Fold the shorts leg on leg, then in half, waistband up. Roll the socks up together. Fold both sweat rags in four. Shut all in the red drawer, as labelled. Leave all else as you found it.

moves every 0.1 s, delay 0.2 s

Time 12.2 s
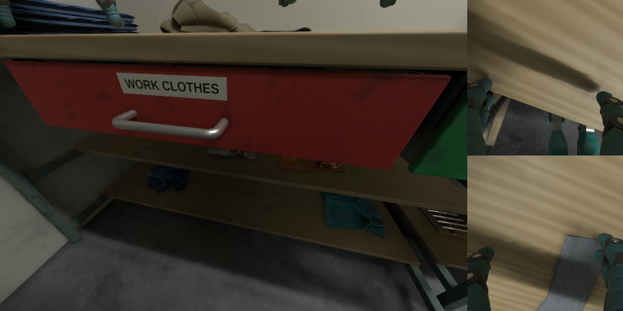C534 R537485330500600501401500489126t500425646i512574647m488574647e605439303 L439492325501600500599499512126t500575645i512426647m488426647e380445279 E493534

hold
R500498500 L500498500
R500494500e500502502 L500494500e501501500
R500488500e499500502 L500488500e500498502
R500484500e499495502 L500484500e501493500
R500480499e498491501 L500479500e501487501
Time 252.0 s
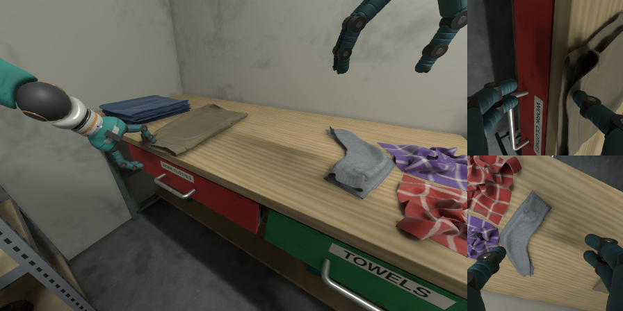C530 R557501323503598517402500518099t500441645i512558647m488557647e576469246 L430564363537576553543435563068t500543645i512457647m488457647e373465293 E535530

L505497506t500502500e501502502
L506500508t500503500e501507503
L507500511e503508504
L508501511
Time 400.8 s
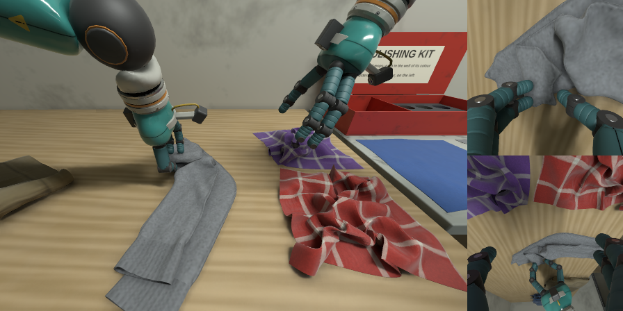C534 R529528319453588500499499400125t500428646i512571646m488571647e606495267 L468553323497593538508538408029t500524645i512477647m488477647e404475277 E500533

L500499508
L501499509
L501499509
L501499507
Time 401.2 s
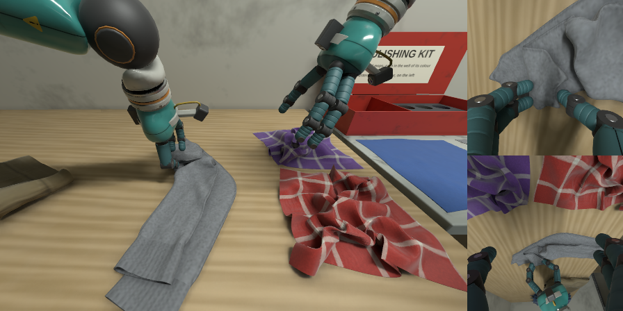C534 R529528319453588500499499400125t500428646i512571646m488571647e606495267 L469553326497593538508538408029t500524645i512477647m488477647e404475278 E500533

L501498507
L501497506
L500497505
L500498503
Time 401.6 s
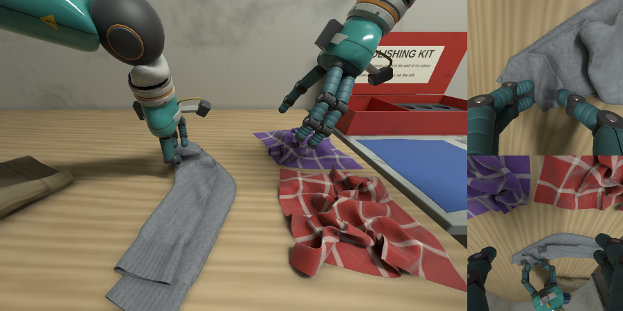C534 R529528319453588500499499400125t500428646i512571646m488571647e606495267 L469552330497592538508538408029t500524645i512477647m488477647e406475278 E500533

L500499502
hold
hold
hold
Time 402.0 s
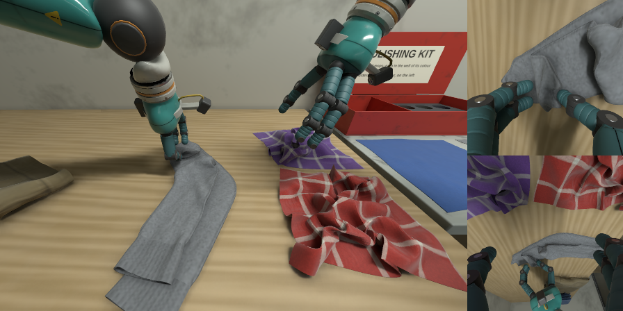C534 R529528319453588500499499400125t500428646i512571646m488571647e606495267 L469551331497593538508538408029t500524645i512477647m488477647e407474279 E500533

L500498501500499500500
L499496502500498500500
L499493505500496500500
L499492507499494500500
L499493507499494500500
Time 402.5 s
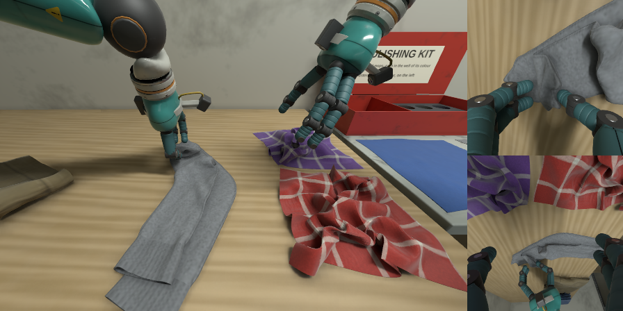C534 R529528319453588500499499400125t500428646i512571646m488571647e606495267 L469550332496593538510538408029t500524645i512477647m488477647e407474279 E500533

L498494508500494500500
L498495508500494501500
L498496509500494500500
L497497510500494500500
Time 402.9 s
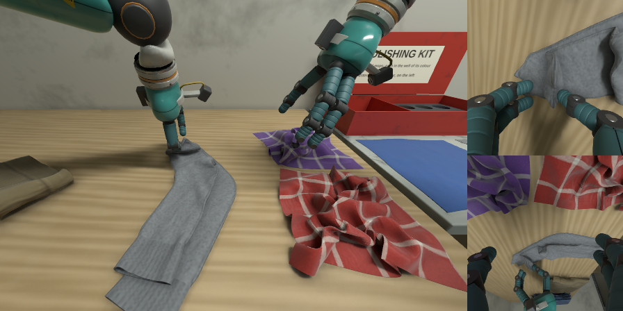C534 R529528319453588500499499400125t500428646i512571646m488571647e606495267 L468547335492593537519537409029t500524645i512477647m488477647e409473280 E500533

L497497510500494500500
L498497510500494500500
L497498510500494500500
L497500510501494500500
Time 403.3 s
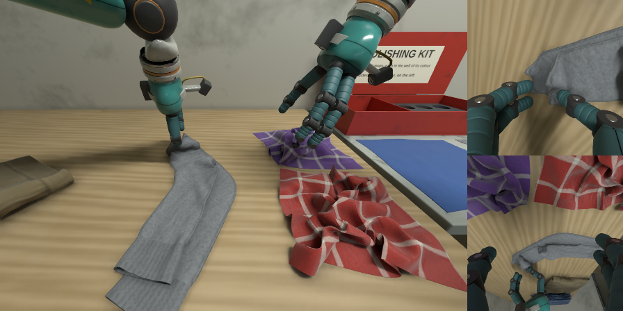C534 R529528319453588500499499400125t500428646i512571646m488571647e606495267 L467546339489593535527537411029t500524645i512477647m488477647e411472281 E500533

L497501509501495500500
L497503509500495500500
L496504509500495500500
L496504509500495500500
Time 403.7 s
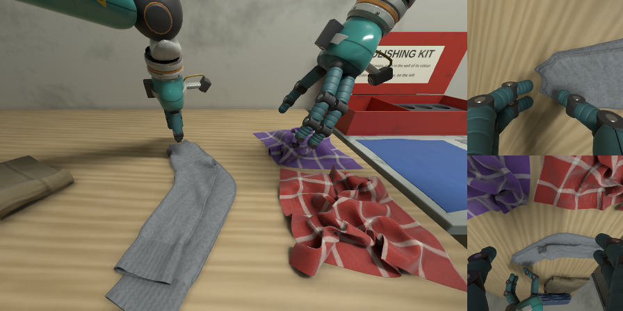C534 R529528319453588500499499400125t500428646i512571646m488571647e606495267 L466546343486593535534538414029t500524645i512477647m488477647e414473282 E500533

L496504509500495500500
L496505509500495500500
L496505509500496500500
L497504509500497500500
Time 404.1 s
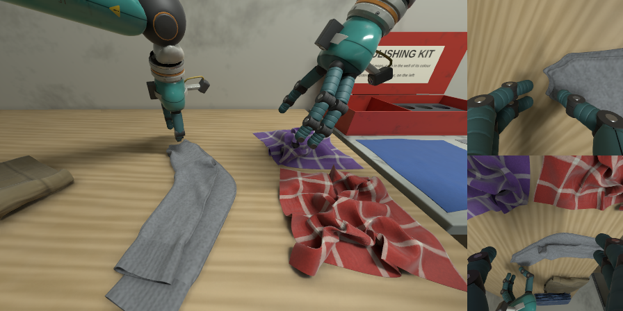C534 R529528319453588500499499400125t500428646i512571646m488571647e606495267 L464548347483593533541537417029t500524645i512477647m488477647e417474283 E500533

L496503508501497500500
L496503507
L498502505500499500500
L499501502
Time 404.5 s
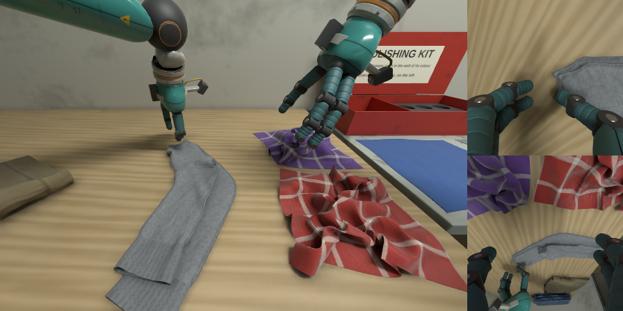C534 R529528319453588500499499400125t500428646i512571646m488571647e606495267 L462550351482593533545538419029t500524645i512477647m488477647e419476283 E500533

hold
hold
L503497496498499499500
L506494492496499498500
L509491487495500497500
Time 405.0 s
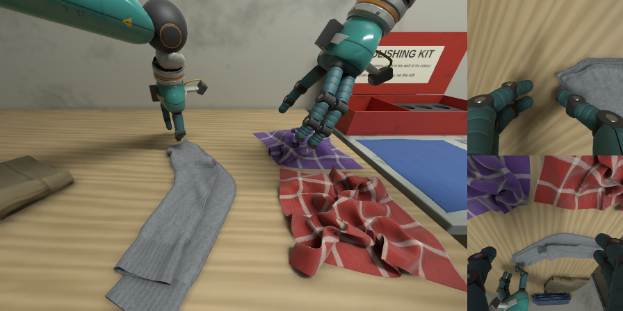C534 R529528319453588500499499400125t500428646i512571646m488571647e606495267 L462550352482593533545537419029t500524645i512477647m488477647e420476283 E500533

L511490482493500496500
L512489481492500496500
L513490481492500495500
L512493480492499495500
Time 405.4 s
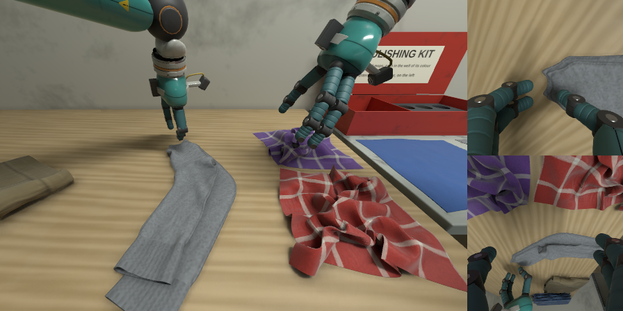C534 R529528319453588500499499400125t500428646i512571646m488571647e606495267 L465547346485596525547529417029t500524645i512477647m488477647e419474283 E500533

L512496479492499496500
L512499479493500496500
L512500478494500496500
L512500477494500497500
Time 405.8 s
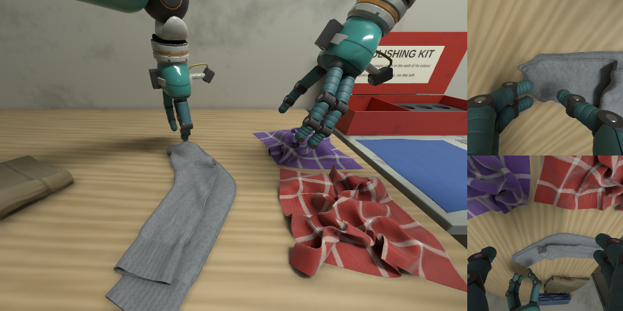C534 R529528319453588500499499400125t500428646i512571646m488571647e606495267 L471543337492599514550516415029t500524645i512477647m488477647e418473283 E500533

L513500476494500497500
L512500476494500497500
L511500476494500497500
L511500477495500497500
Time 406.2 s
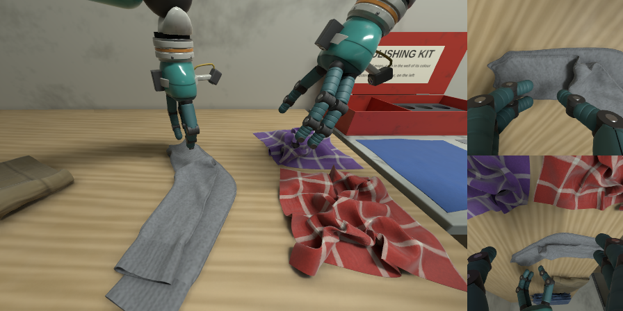C534 R529528319453588500499499400125t500428646i512571646m488571647e606495267 L477543327497600505550506414029t500524645i512477647m488477647e417474283 E500533

L511500477495500496500
L510500479494500496500
L509502481494500497500
L509507483495500498500
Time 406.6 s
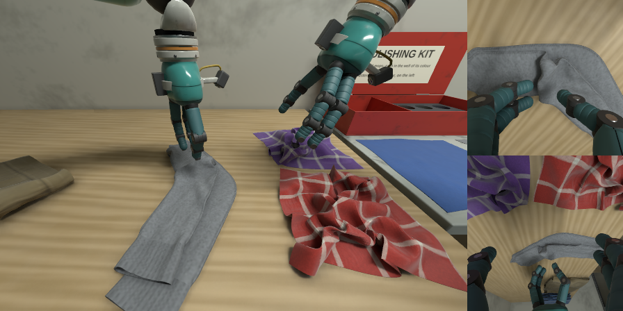C534 R529528319453588500499499400125t500428646i512571646m488571647e606495267 L482543316502600497550497413029t500524645i512477647m488477647e415475282 E500533

L508512485496500498500
L505514489
L503512493499500499500
L502508496499500499500
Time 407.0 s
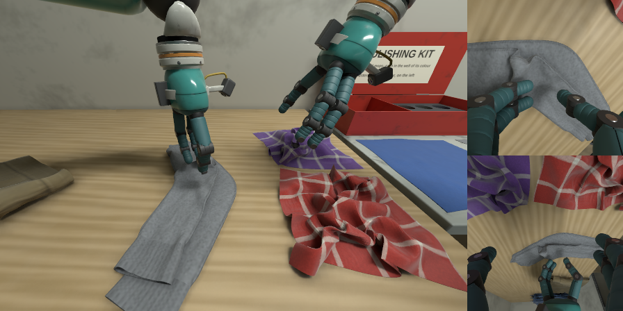C534 R529528319453588500499499400125t500428646i512571646m488571647e606495267 L485546309505599489550488414029t500524645i512477647m488477647e416478282 E500533

hold
hold
hold
L500502500
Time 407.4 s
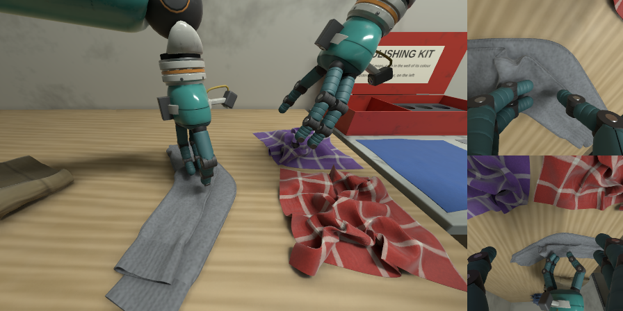C534 R529528319453588500499499400125t500428646i512571646m488571647e606495267 L486549306507599488550486414029t500524645i512477647m488477647e416481281 E500533

L500504500
L500507500
L500509500
L500508499
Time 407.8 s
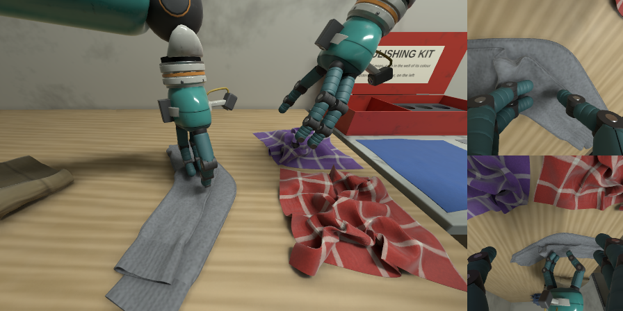C534 R529528319453588500499499400125t500428646i512571646m488571647e606495267 L486551306507599488550486414029t500524645i512477647m488477647e416481281 E500533

L500506498
L500503498
L501501498
L502500497
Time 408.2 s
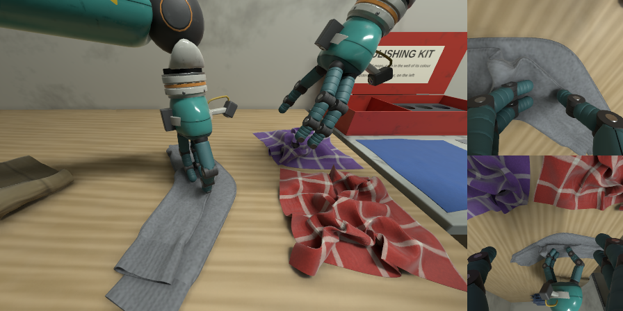C534 R529528319453588500499499400125t500428646i512571646m488571647e606495267 L486554306507599488550486414029t500524645i512477647m488477647e416483281 E500533

L502500496
L502501495
L503501495
L504500494
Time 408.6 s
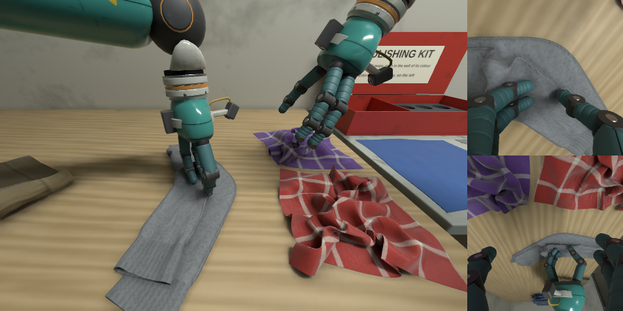C534 R529528319453588500499499400125t500428646i512571646m488571647e606495267 L487554304507599488550486414029t500524645i512477647m488477647e416483281 E500533

L505499493
L505500492
L505500491
L506500490
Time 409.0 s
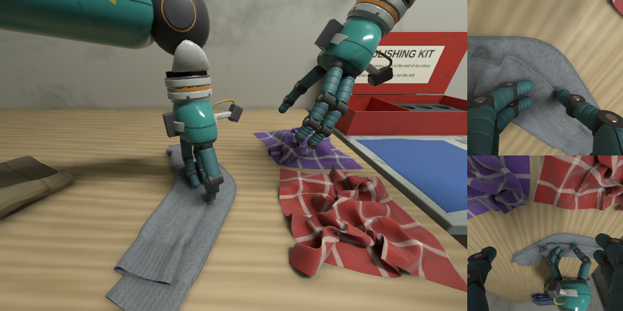C534 R529528319453588500499499400125t500428646i512571646m488571647e606495267 L489554302507599488550486414029t500524645i512477647m488477647e416483281 E500533

L506500491
L505500493
L504500494
hold
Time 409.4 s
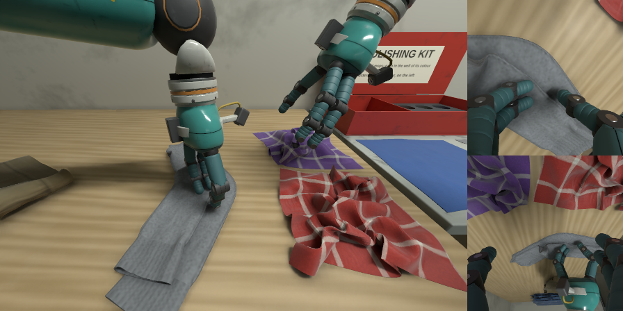C534 R529528319453588500499499400125t500428646i512571646m488571647e606495267 L491554298507599488550486414029t500524645i512477647m488477647e417484281 E500533

L501500499
hold
hold
L499493501501501500500t500505500i500496500m500495500
L498485503502501501500t500508500i500492500m500492500
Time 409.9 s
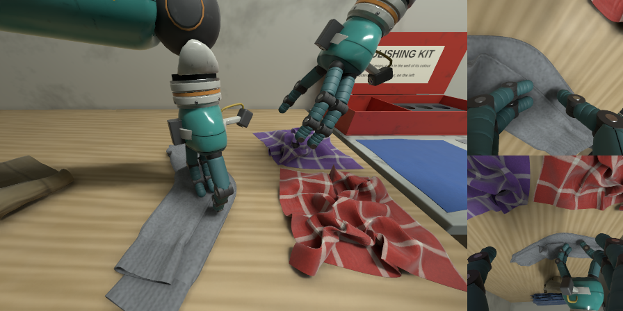C534 R529528319453588500499499400125t500428646i512571646m488571647e606495267 L492554296507599488550486414029t500524645i512477647m488477647e418484282 E500533

L496479506503500502500
L494477509503500502500
L492482514503500501500
L489491518502500501500
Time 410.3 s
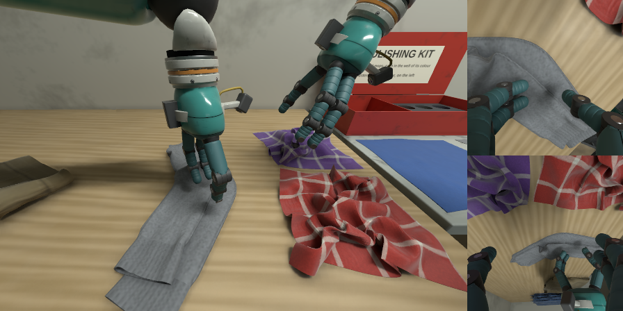C534 R529528319453588500499499400125t500428646i512571646m488571647e606495267 L491547298505600491549490414043t500531645i512471647m488471647e417480282 E500533

L486497524
L483498531
L481498537500499500500
L479498540
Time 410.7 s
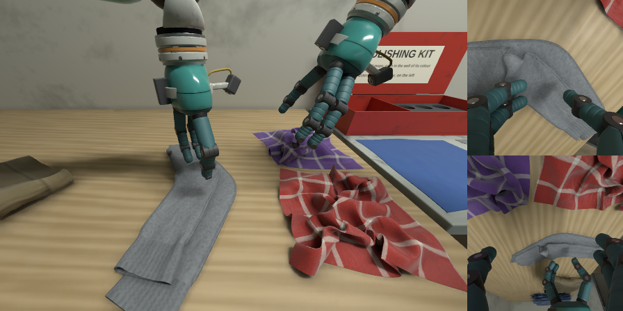C534 R529528319453588500499499400125t500428646i512571646m488571647e606495267 L486543308504600494549493413045t500532645i512469647m488470647e415477282 E500533

L478499541
L478499541
L480499539
L482499535
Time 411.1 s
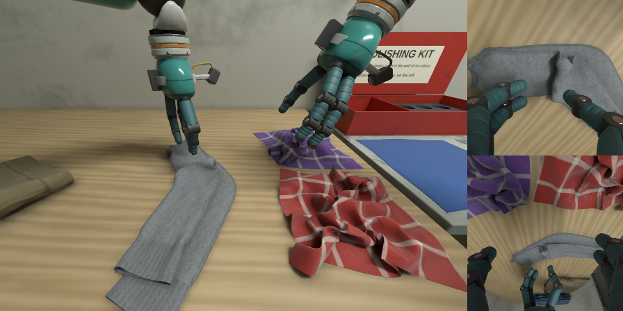C534 R529528319453588500499499400125t500428646i512571646m488571647e606495267 L476543325504600493550492414045t500532645i512469647m488470647e416476282 E500533

L484501529
L487503524500499500500
L489508522
L490513519
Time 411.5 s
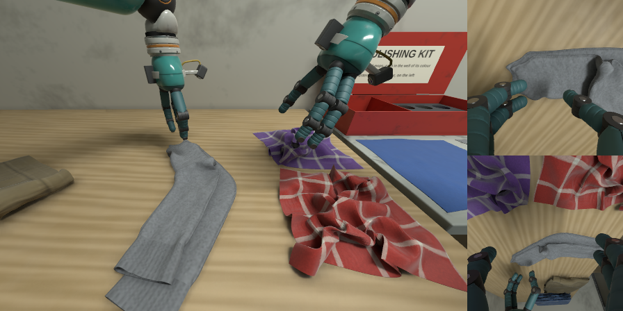C534 R529528319453588500499499400125t500428646i512571646m488571647e606495267 L469543340504600493550492414045t500532645i512469647m488470647e421476284 E500533

L492516513501500501500
L495516508
L498515504
L500513501
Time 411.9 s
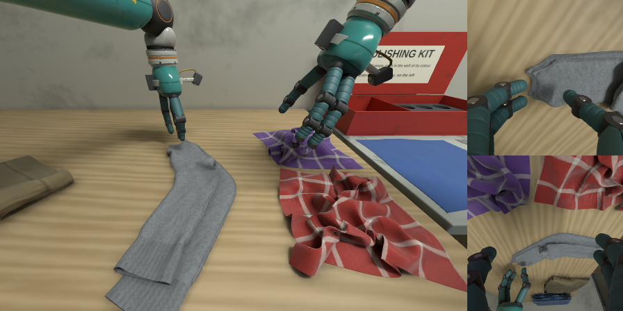C534 R529528319453588500499499400125t500428646i512571646m488571647e606495267 L465549347504600494551493414045t500532645i512469647m488470647e429479285 E500533

L500510500
L500507500
L500504500
hold
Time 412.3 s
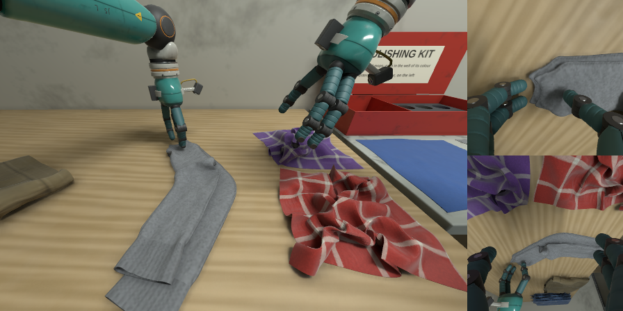C534 R529528319453588500499499400125t500428646i512571646m488571647e606495267 L465554347504600494551493414045t500532645i512469647m488470647e430481285 E500533

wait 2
L500501500
L500503500
L501503500
L501503500
